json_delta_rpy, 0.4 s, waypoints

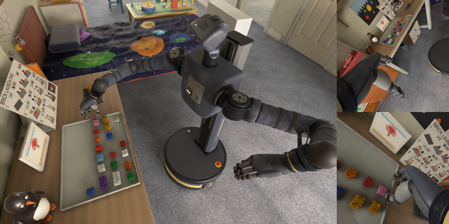R 624 -297 87, -1 0 -100, 97 -25 -1, 30, tips 15 15 124, 16 78 126, 7 43 74, -10 40 66, -22 39 59. L 222 470 284, 0 0 -100, -71 70 0, 96, tips 15 12 123, 21 -106 124, 4 -106 125, -13 -107 122, -28 -104 102. Base. Camera 635 535 902, -37 -56 -74, -84 54 2

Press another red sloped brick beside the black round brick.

{"right": {"position": {"x": 32.0, "y": 161.7, "z": -7.4}, "rotation": {"roll": -0.1, "pitch": -0.4, "yaw": 1.0}, "thumb": {"thumb_x": -0.2, "thumb_y": 0.1, "thumb_z": 0.0}, "index": {"index_x": 0.2, "index_y": 0.8, "index_z": 0.0}, "middle": {"middle_x": 0.0, "middle_y": 0.0, "middle_z": 0.1}, "ring": {"ring_x": 0.0, "ring_y": 0.0, "ring_z": 0.2}, "little": {"little_x": 0.2, "little_y": 0.0, "little_z": 0.0}}, "left": {"position": {"x": -0.1, "y": 0.1, "z": 0.0}}}
